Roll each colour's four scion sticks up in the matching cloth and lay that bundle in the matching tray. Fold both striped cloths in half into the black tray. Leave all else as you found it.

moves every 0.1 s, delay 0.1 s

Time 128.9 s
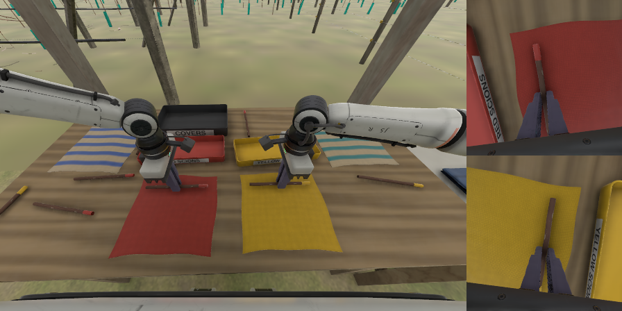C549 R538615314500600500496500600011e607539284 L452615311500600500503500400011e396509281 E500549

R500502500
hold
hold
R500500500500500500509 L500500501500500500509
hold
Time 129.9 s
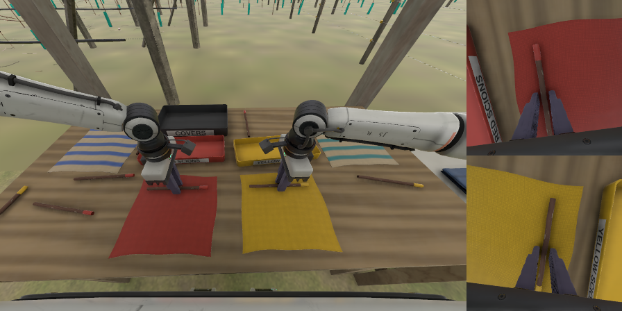C549 R538616314500600500496500600020e607540284 L452616311500600500503500400020e396509281 E500549

R503479500500501500507 L497479499500500500507
R515477501500502500500e511486492 L487477497500501500500
R529480501500502500513 L475481495500502500513
R540484502500502500500 L465485493500503501500
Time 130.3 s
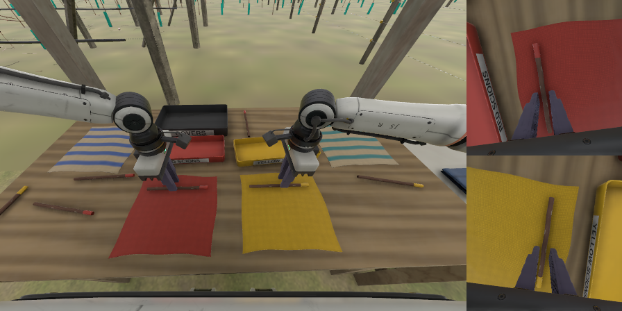C549 R543608315500600500498500600020e612535280 L448608311500600500502500400033e389506274 E500549

R547489502499503500506 L460489491500503501503e468507468
R549493502499503499500 L459493491500502500500
R548497502500503499500 L458497491499502500500
R548499503500503500500 L458499492499503501500
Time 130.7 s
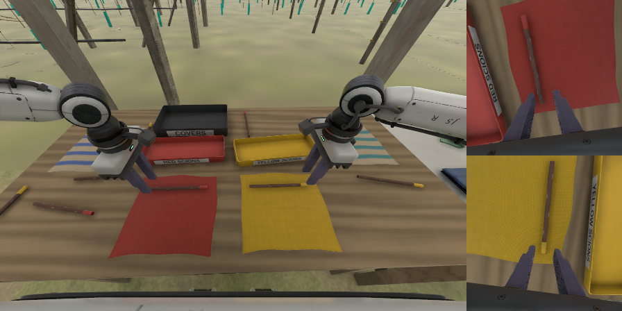C549 R563603315500600500502500600036e623534267 L431603307501600500499500400036e376510259 E500549

R548500502500503500500 L458500492500503501500
R549500502500503499500 L457500491500502501500
R549500502500503499500 L457500491500502501500
R549501503500504499500 L457500492500502501500
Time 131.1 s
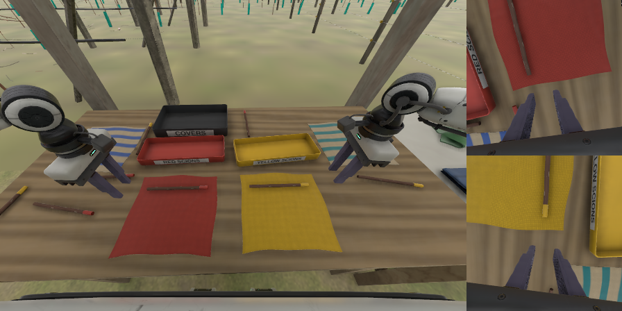C549 R585603317499600500507500600036e630535254 L412603303501600500494500400036e366519243 E500549

R548501503500504499500 L458500492500503501500
R546500502500503499500 L459500492500503501500
R545500502500503500500 L460500492499502502500
R543500502500503500500 L462500492499502501500
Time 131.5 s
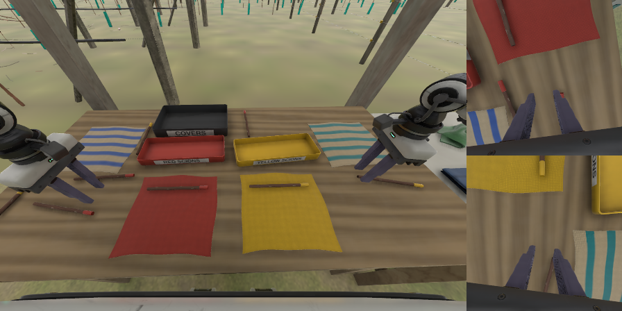C549 R606603318500600500512500599036e633536247 L394603299501600500490501401036e362532230 E500549

R541502502500503499500 L464501493500502501500
R538504501500503499500e502497494 L465504493500502501500e499515491
R536507502 L467507494500502501500e501516486
R535511502501502499500 L469511493500502501500e502520489
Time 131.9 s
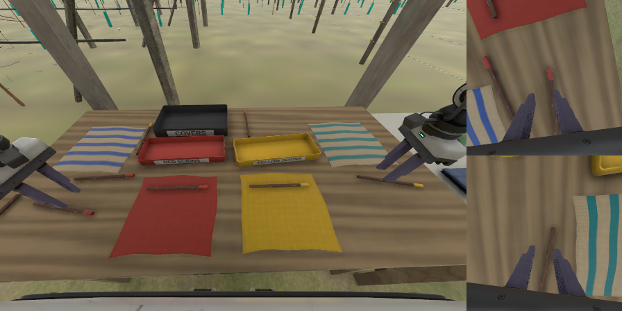C549 R626605319499600500517500599036e634535244 L377605295501600500486500401036e361542222 E500549

R531512501500502499500 L473511495500502501500
R519506501 L484507497
R506502501 L495502499
R500500501
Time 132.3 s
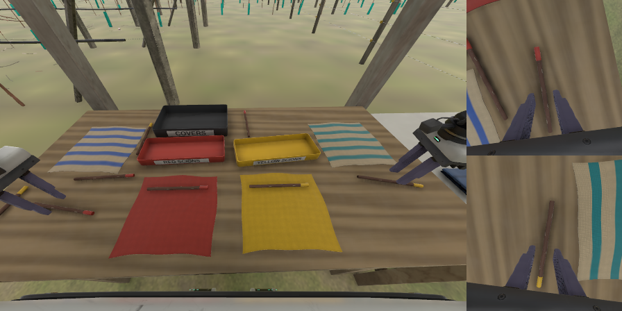C549 R634608319499600499518501598036e634536244 L369609294501600500484500401036e362547219 E500549

hold
L500500500
R500500500500501500500
R500505500 L500505500
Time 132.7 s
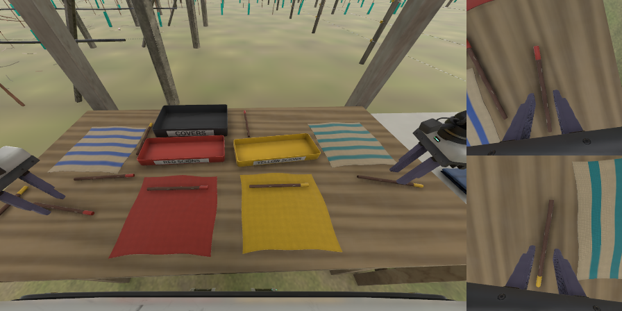C549 R634608319500600500519500598036e634536244 L369608294500600500484500401036e362547219 E500549

R499514500 L501515500500499500500
R499518500 L501518500
R500516500 L500514501
R500510500 L500510501
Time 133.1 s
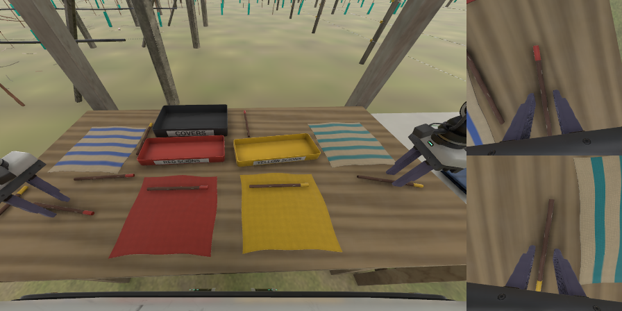C549 R634614319500600500519500598036e634537245 L370614294500600500485500401036e362547219 E500549

R500507500 L500507500
R500504500 L500504500
hold
hold
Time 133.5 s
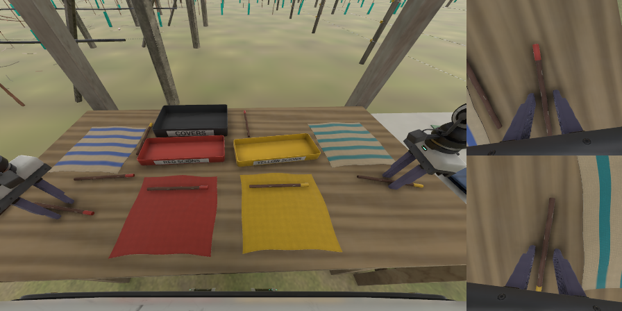C549 R634617319500600500519500598036e634538245 L370617294500600500485500401036e362547219 E500549

hold
R500500500500500500497 L500500500500500500497
hold
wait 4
L500500500500500500497
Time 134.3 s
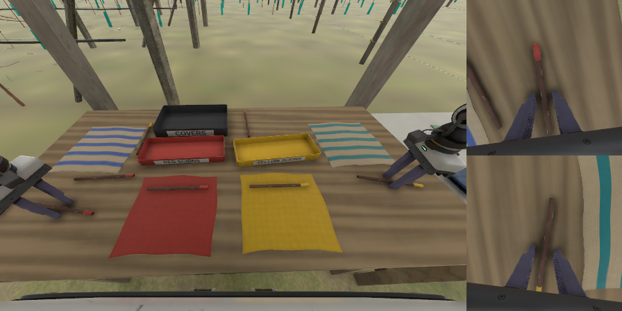C549 R634617319500600500519500598034e634538245 L370617294500600500485500401033e362547219 E500549

R500500500500500500497
L500500500500500500497
R500500500500500500497
L500500500500500500497
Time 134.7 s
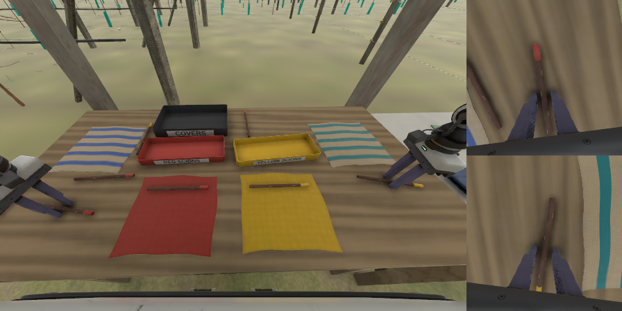C549 R634617319500600500519500598028e634538245 L370617294500600500485500401024e362547219 E500549

R500500500500500500497
L500500500500500500497
R500500500500500500497
L500500500500500500497
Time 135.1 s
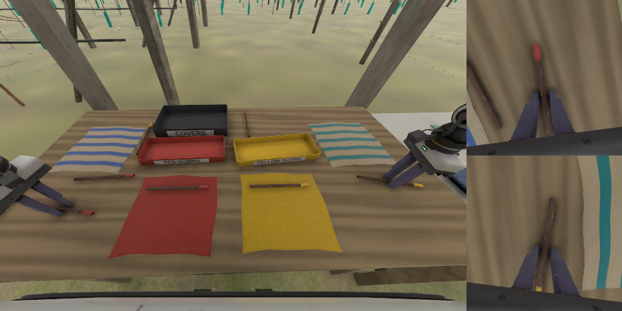C549 R634617319500600500519500598022e634538245 L370617294500600500485500401018e362547219 E500549

R500500500500500500497
L500500500500500500497
R500500500500500500497
L500500500500500500497
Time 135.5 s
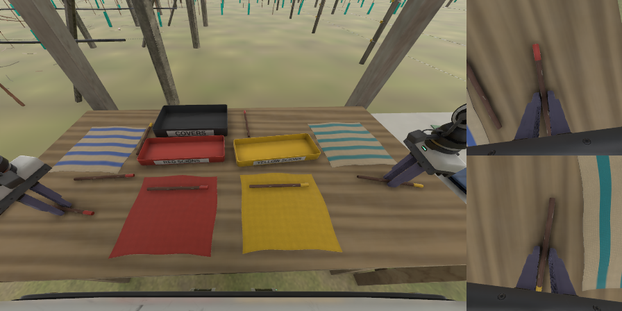C549 R634617319500600500519500598016e634538245 L370617294500600500485500401015e362547219 E500549

R500500500500500500497
L500500500500500500497
R500500500500500500497
hold
hold
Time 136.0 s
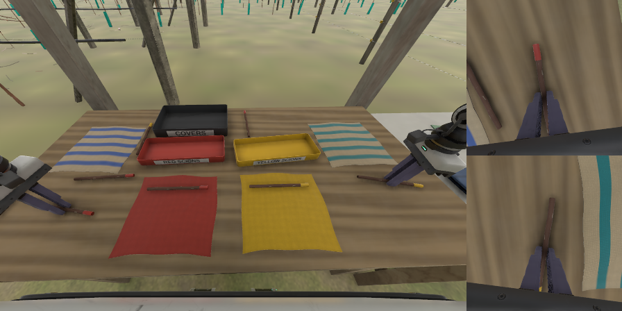C549 R634617319500600500519500598011e634538245 L370617294500600500485500401011e362547219 E500549

hold
R500500500500500500497
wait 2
R497489500 L503489500
R492478499500499500500 L508478501
R483477498500498500500 L515477502500499500500
R473482497500498500500 L523481503500498500500
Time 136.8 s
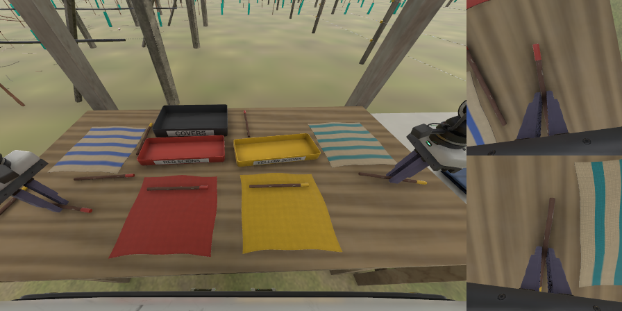C549 R630610319500600500518500598011e634537244 L373610294500600500486500401011e362546220 E500549

R462485496500497500500 L532485504500497500500
R455487494500497500500 L539488505500497500500
R452490494500497500500 L542491506
R452494495500497501500 L543494506500498499500
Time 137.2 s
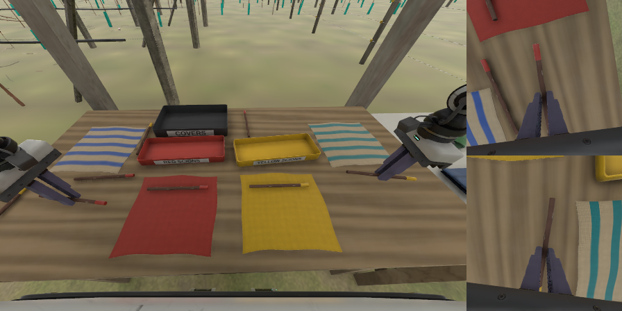C549 R611604316501600501513499599011e634536244 L389604297499600500489500401011e361536227 E500549

R452498495499497501500e496495513 L542498505500497499500e505469526
R452500494499497501500 L542500505500497499500e508471529
R451500494500497501500 L543501506e510471530
R451502494500497501500 L543501506500498499500e514473534
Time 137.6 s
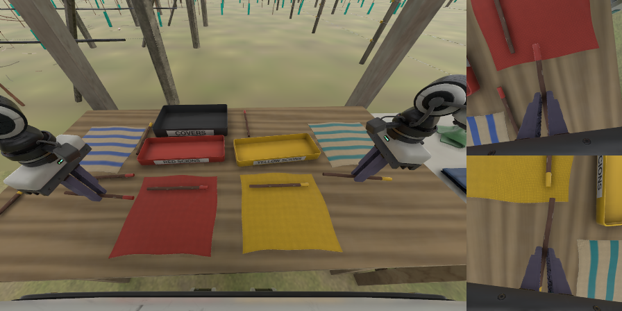C549 R590603314500600500509500600011e632534251 L408603299499600500493500400011e365521240 E500549

R452502495500497501500 L542501506500497499500e517475534
R453502495500497500500 L541502506501497499500
R455502495500497500500 L540502506501498499500
R456502495499497501500 L539502505500498498500
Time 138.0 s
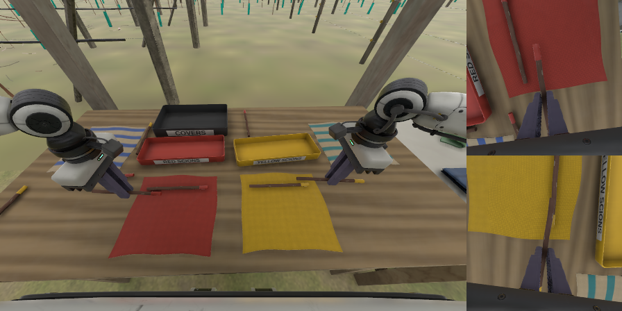C549 R569604311501600501504499600011e626534263 L426604301499600500498500400011e373510255 E500549

R456504495499497501500 L539504505500498499500
R456506495500497501500 L538506505500498499500
R457509495500497501500e476500528 L538509505500498499500
R459510495 L536511505501498499500
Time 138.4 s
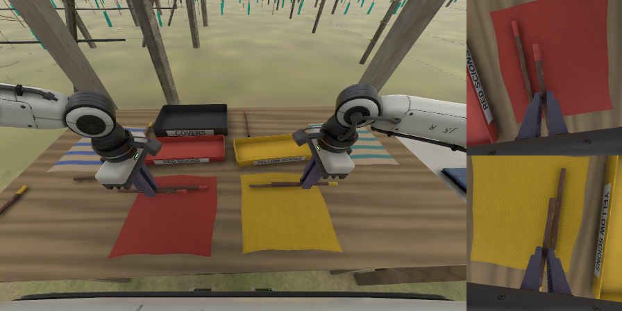C549 R549607309500600500500500600011e616535275 L443607303499600500501500400011e386505270 E500549

R466511496501498501500 L530512504500498499500
R476512497500497501500 L521511503e515506517
R488511498500498500500 L511511502501499499500
R496511500 L503511501
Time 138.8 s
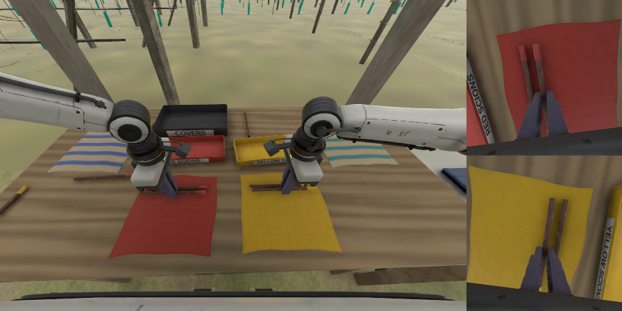C549 R538612307500600500497500600011e609537282 L453612305500600500503500400011e394506278 E500549

R499510500 L500510500
R500509500500500501500 L500509500
R501506500 L500506500
hold
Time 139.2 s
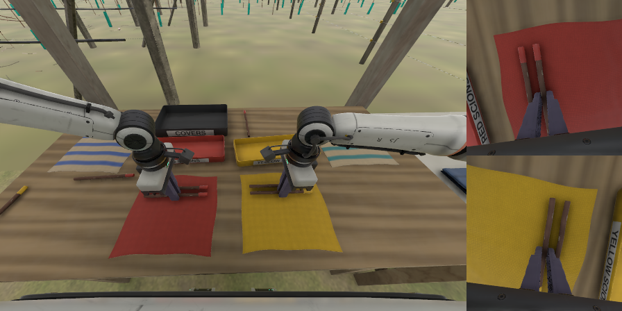C549 R538616307500600500497500600011e609539282 L453616305500600500503500400011e395508280 E500549

R500500500
hold
R500500500500500500507 L500500500500500500507
hold
hold
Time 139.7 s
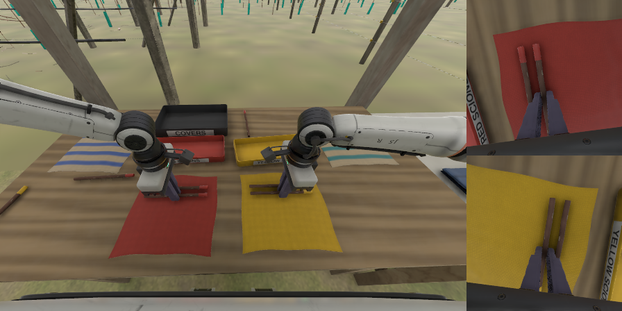C549 R538616307500600500497500600018e609539282 L453616305500600500504500400011e394508280 E500549

hold
hold
hold
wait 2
R500488501500501500500 L499489500
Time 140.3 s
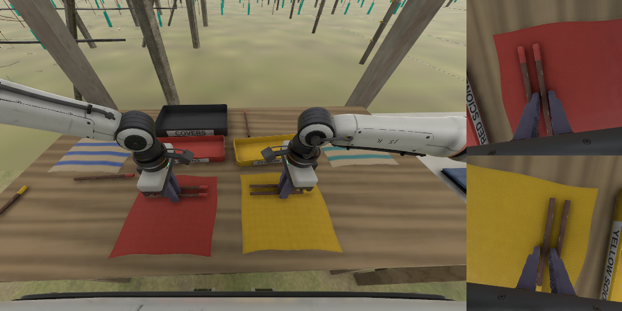C549 R538616307500600500497500600018e609539282 L453616305500600500503500400018e395508280 E500549

R499476503501502500511 L497478501500500500505
R497470512503507500500 L487476503
R496469524505512500520 L475480506499499500509
R493471534506514501500 L466485509
